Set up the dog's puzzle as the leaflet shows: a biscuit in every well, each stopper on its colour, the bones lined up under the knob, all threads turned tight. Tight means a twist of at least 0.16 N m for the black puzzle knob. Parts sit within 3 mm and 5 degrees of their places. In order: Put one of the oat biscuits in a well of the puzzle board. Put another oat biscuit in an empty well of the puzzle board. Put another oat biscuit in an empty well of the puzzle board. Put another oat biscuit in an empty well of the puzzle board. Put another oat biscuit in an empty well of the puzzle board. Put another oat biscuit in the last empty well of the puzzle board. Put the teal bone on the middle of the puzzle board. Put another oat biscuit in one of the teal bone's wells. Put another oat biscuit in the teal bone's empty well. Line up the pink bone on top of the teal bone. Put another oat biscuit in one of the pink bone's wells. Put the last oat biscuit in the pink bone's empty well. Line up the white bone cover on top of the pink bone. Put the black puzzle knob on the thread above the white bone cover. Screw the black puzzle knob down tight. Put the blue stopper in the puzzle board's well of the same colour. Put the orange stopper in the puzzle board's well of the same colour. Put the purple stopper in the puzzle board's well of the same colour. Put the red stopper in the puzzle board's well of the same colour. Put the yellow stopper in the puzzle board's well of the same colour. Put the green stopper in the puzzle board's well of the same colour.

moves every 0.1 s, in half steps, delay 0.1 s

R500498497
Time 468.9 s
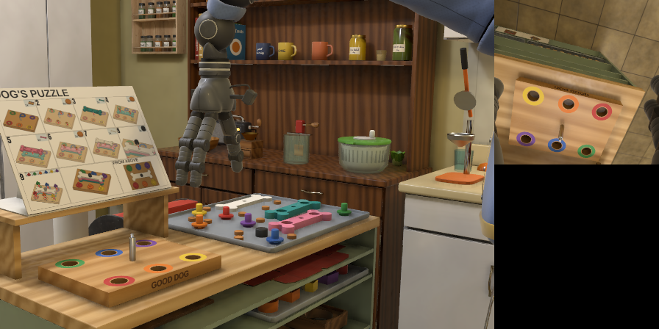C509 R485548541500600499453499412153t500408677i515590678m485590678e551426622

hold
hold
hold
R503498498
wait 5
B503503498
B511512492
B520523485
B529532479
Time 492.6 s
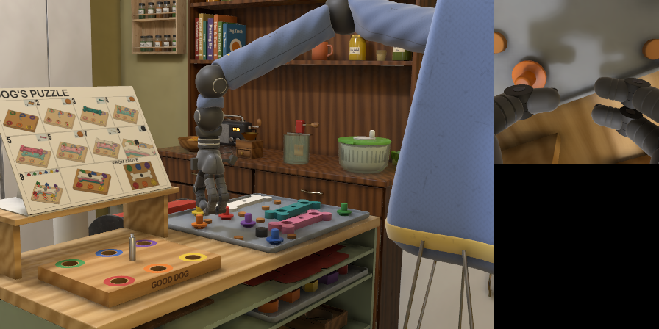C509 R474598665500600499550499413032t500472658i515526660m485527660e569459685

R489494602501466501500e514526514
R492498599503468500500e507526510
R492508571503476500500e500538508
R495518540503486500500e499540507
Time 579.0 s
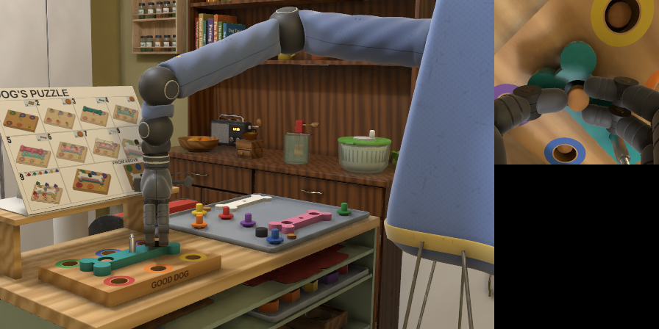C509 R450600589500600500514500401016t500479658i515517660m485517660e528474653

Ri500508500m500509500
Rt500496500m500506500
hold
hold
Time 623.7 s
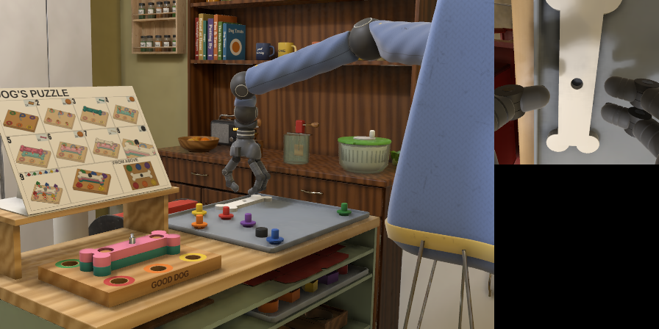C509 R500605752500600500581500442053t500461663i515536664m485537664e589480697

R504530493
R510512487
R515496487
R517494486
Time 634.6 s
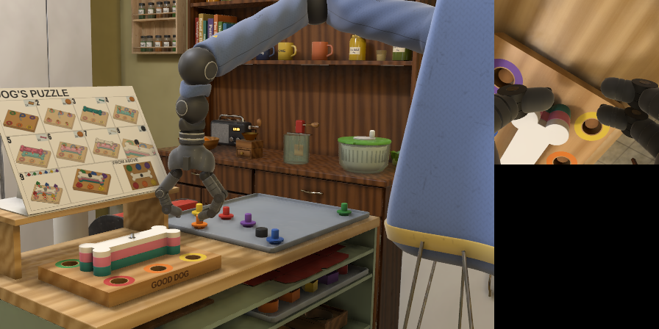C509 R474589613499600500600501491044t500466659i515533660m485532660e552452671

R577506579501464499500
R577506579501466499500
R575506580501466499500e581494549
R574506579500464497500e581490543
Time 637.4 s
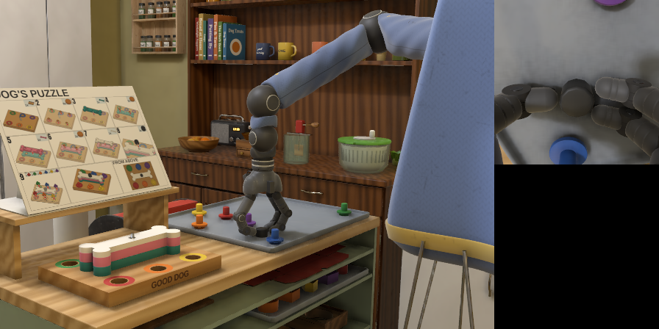C509 R512611654500600500587500550031t500472659i515525660m485525660e594470698

Rt500503500i500495500m500495500
Rt500504500i500495500m500495500
Rt500499499i500500501m500499500
Rt500502498i500499499m500498499
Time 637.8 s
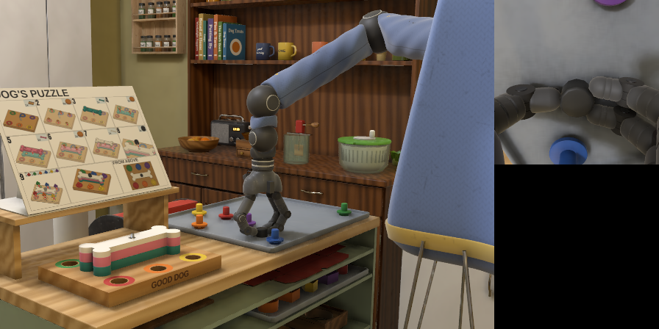C509 R512611654500600500587500550026t500473659i515521661m485521661e594470698

Rt500505497i500496498m500496498
Rt500508496i500494497m500494497
R500494497500498500500t500507497
R496474493t500508497i500493497m500492497
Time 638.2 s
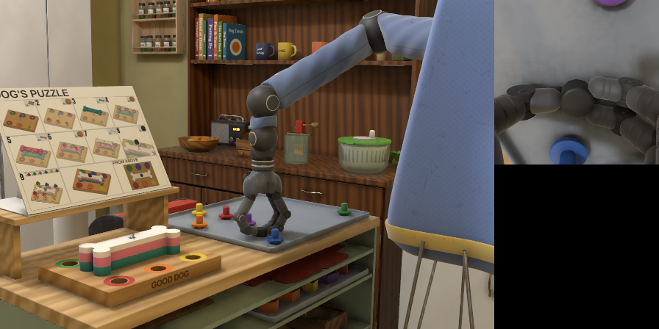C509 R512611654500600500586500551023t500475658i515520660m485521660e594470698

R490452484500494500500
R466450458500480500500
R440460432500466500500e429470469
R429470418501460499500
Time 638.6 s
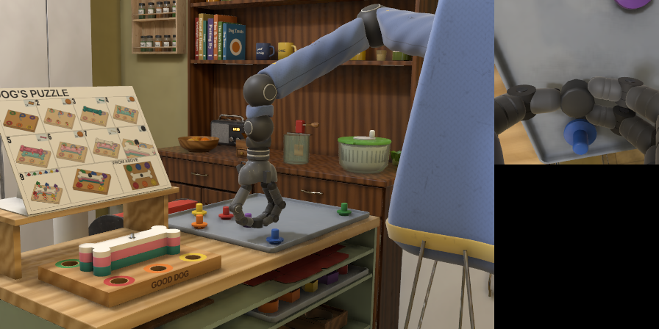C509 R502602644500600500576500565023t500475658i515520660m485520660e586464694

R426470415501458499500
R427470417500458500500
R429470418500458500500
R430472420500458500500e416482445
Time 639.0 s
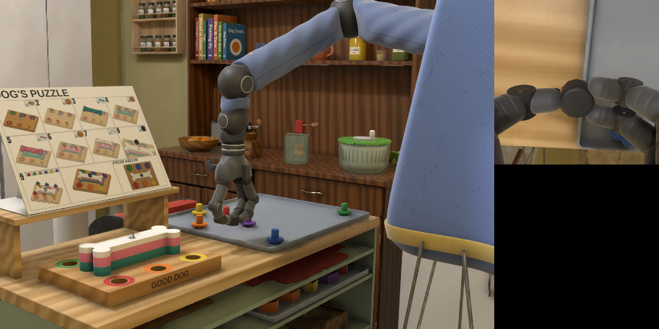C509 R487596627500600500552499586023t500475658i515520660m485520660e567460684

R427472417499458501500e419478440
R426470416499458501500
R430472417500460500500
R429472418500460500500
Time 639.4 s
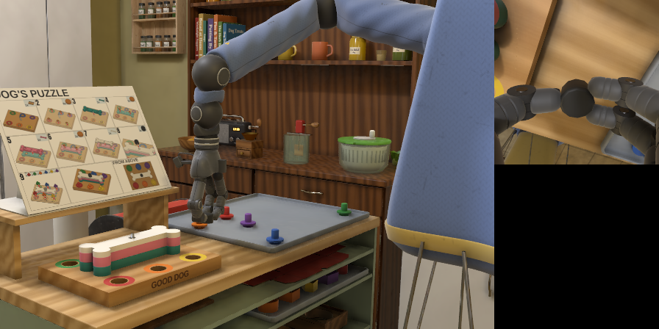C509 R471591609501600500523500597023t500475658i515520660m485520660e549454670

R427472417500458500500
R427470417499458501500
R427472417500458503500e435480421
R430472417501458501500
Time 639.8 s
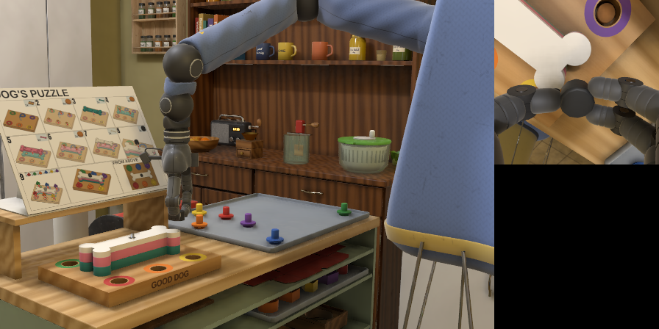C509 R457586594500600500495500600023t500475658i515520660m485520660e534450653

R430474417500460500500
R432484421500462500500
R439496431499464501500
R459514451499476501500
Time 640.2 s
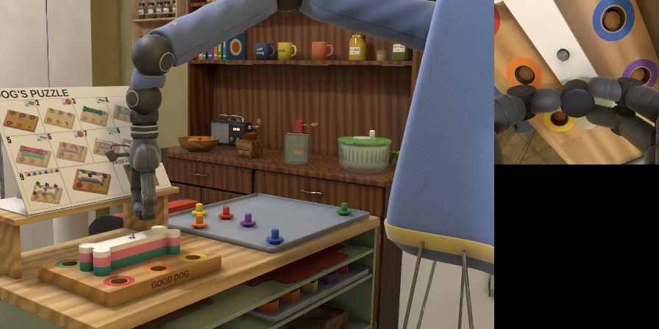C509 R442583577501600500466500594023t500475658i515520660m485520660e522448635

R479528476500488503500
R493522490
hold
Rt500507498m500492495
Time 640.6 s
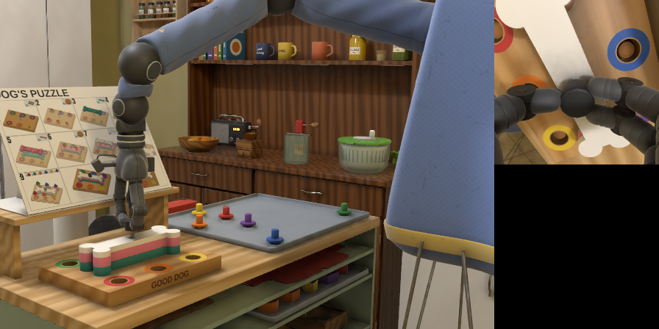C509 R439587574500600500461500592023t500475658i515520660m485520660e519451632

hold
hold
hold
R499506496
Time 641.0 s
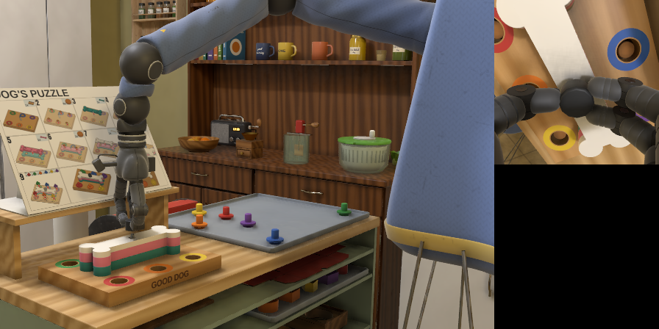C509 R439587574499600500461500592023t500474658i515520660m485520660e519451632

R497512497
R499516499
R500512497
hold
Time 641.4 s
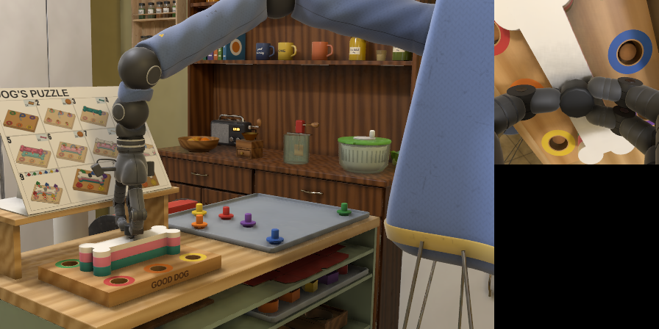C509 R438590574500600500461500592023t500474659i515519659m485520660e518453632

R500500497
Rt500507498i500495498m500493497
Rt500506498i500496498
R500500497501506499500t500507498i500495498
R500500497501542499500t500508498i500494498m500492497
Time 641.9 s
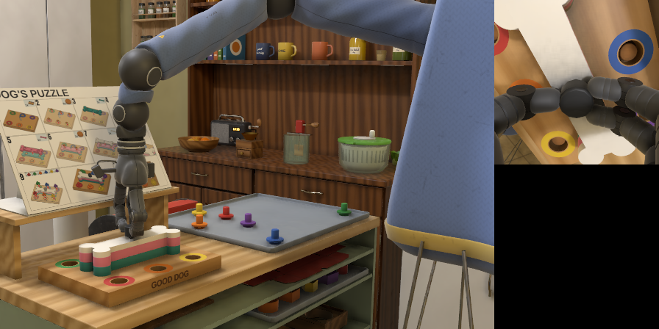C509 R438590574500600500463500593023t500474659i515519659m485520660e518453631

R500500497500582500500
R500500497499600501500m500492496
R500500497500604500500i500494497m500491496
R500500497500604500500
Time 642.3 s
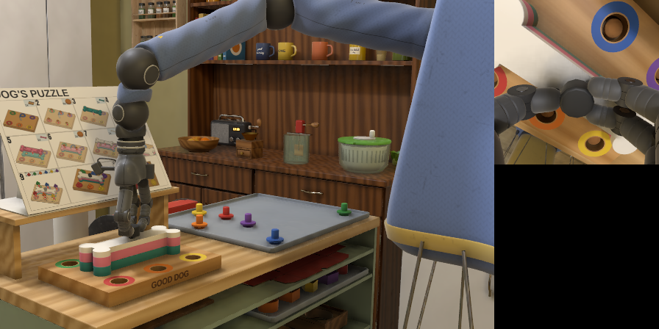C509 R439590575500600500538500592023t500475659i515520660m485521660e518462636

R500500497500604500500
R500500497501604501500e499538510
R500500497501602501500
R500500497500600500500
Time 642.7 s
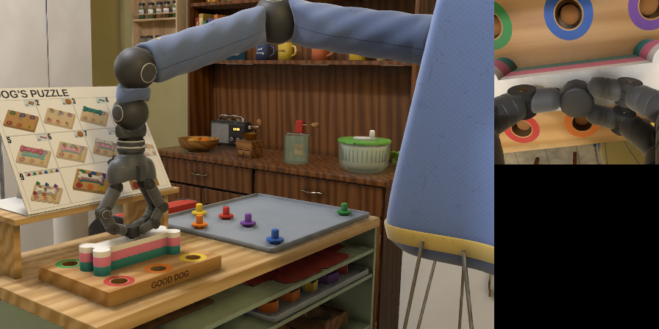C509 R439590575500600500587500549023t500475659i515520660m485521660e519469639

R500500497500600500500
R500500497500600500500
R500500497501600501500
R500500497501600501500
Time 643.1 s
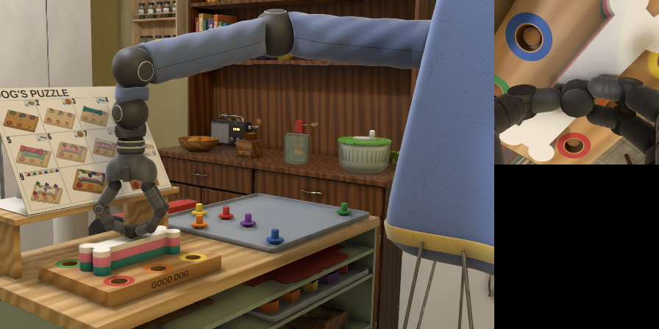C509 R439590575500600500597500477023t500475659i515520660m485521660e519478641

R500500497499600501500
R500500497499600501500
R500500497500598500500e499510499
R500500497500592500500e496490493
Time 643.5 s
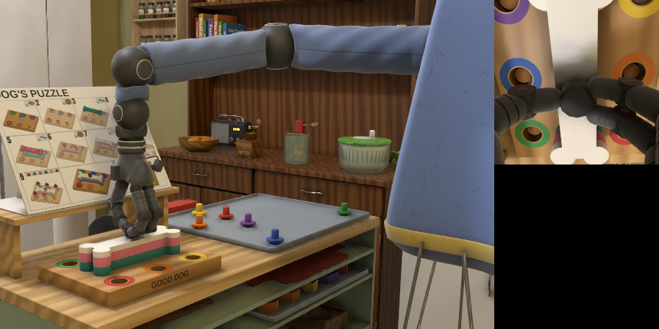C509 R439590575500600499549499413023t500475659i515520660m485521660e519483643

R500500497501590501500
R500500497501588501500e499514499
R500500497500588500500e497494494
R500500497500586500500e497494494
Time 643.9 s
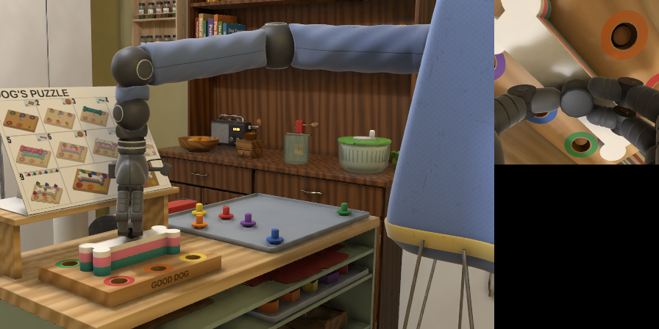C509 R439590575500600500493500400023t500475659i515520660m485521660e519483643

R500500497500586500500
R500500497500586500500e499510499
R500500497500590500500e496494493
R500500497500594500500e496500493
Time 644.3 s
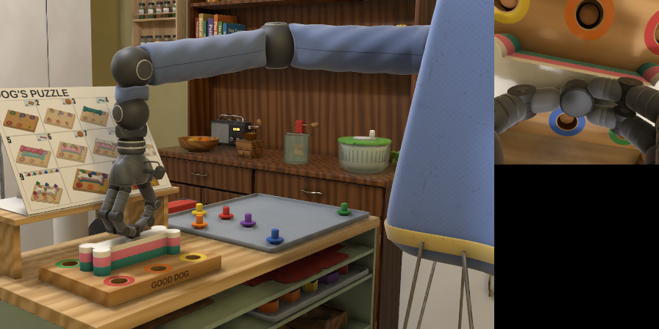C509 R439590574500600500434500425023t500475659i515520660m485521660e519483642

R500500497500596500500e499508499
R500500497500592500500e497494494
R500500497500590500500
R500500497501580501500e499502499
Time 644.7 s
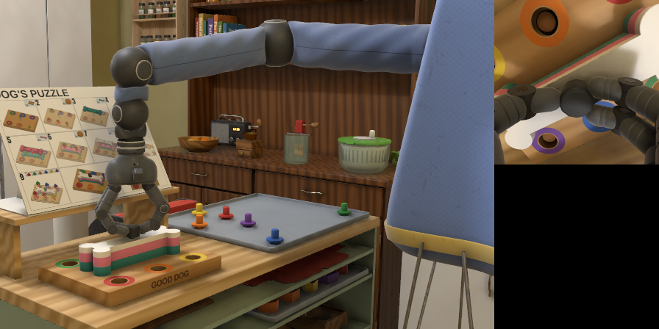C509 R439590574500600500400500493023t500475659i515520659m485520660e519483642

R500500497500566500500e499480496
R500500497500546500500e497470492
R500500497500522500500
hold
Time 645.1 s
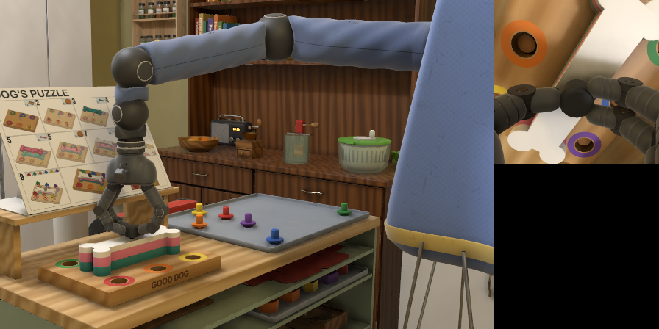C509 R439590574500600500402500521023t500475659i515520659m485520660e519478641

hold
Rt500506497i500496498m500494497
Rt500502499i500498499m500498499
Rt500499500i500501500m500501500
Rt500498500i500502500m500502500
Rt500497500i500504500m500504500
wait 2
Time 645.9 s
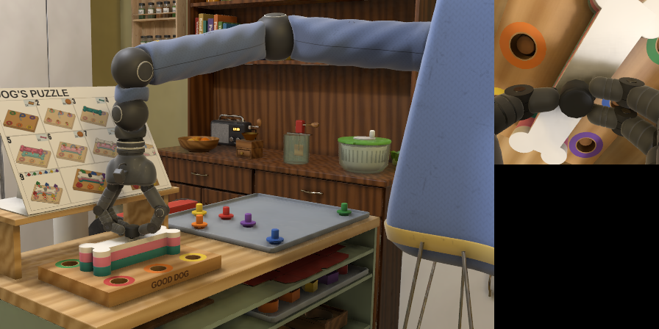C509 R439591574500600500402500521030t500471659i515523659m485524660e519478641

hold
R501496496500498500500t500498500i500504500m500504500
R501494496500488500500t500499500e497476492
R501494499500472500500e497452486
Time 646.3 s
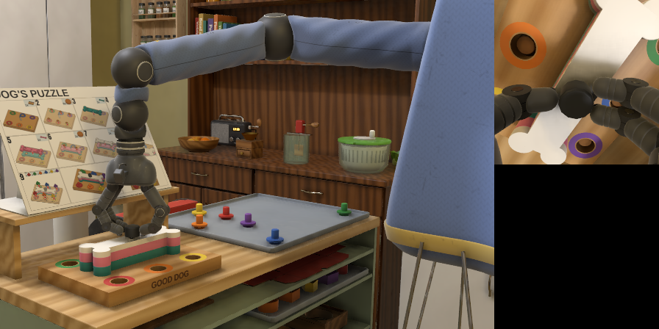C509 R439591574500600500402500517035t500470659i515526660m485527660e519476641

R501494499500444500500t500501500
R501496496500416500500e497464486
R500498497500404500500
R501498499500402500500e496464482
